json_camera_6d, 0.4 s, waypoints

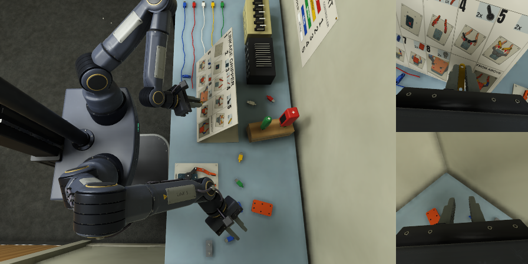R 136 328 819, 58 71 40, -70 68 -20, 27. L -1 -118 1007, 70 0 71, 29 91 -29, 12. Base. Camera 1917, -1 -30 -96
{"right": {"position": [0.136, 0.328, 0.819], "rotation": [0.417, 0.169, -0.893, -0.702, 0.684, -0.198], "gripper": 0.027}, "left": {"position": [-0.001, -0.118, 1.007], "rotation": [0.651, -0.410, -0.639, 0.292, 0.912, -0.288], "gripper": 0.012}, "base": [0.000, 0.000, 0.000]}

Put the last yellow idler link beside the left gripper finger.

{"right": {"position": [0.136, 0.329, 0.819], "rotation": [0.417, 0.170, -0.893, -0.702, 0.684, -0.198], "gripper": 0.027}, "left": {"position": [0.006, 0.029, 0.998], "rotation": [0.577, -0.566, -0.589, 0.535, 0.807, -0.252], "gripper": 0.000}, "base": [0.000, 0.000, 0.000]}
